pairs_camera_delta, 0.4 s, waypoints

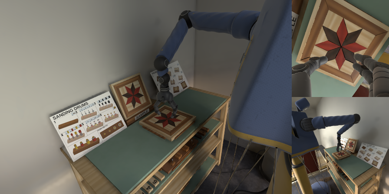R 139 115 1194, 10 88 46, 93 9 -37, 77, tips 0 -50 175, 15 50 177, -15 49 177. Camera 773, -10 -88 -46

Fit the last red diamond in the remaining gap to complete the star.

position x=+13 y=-98 z=+8 rotation rx=-0.1 ry=+0.2 rz=-0.3 grip=+8 thumb thumb_x=+0 thumb_y=-5 thumb_z=+1 index index_x=+0 index_y=+3 index_z=+1 middle middle_x=+0 middle_y=+4 middle_z=+1
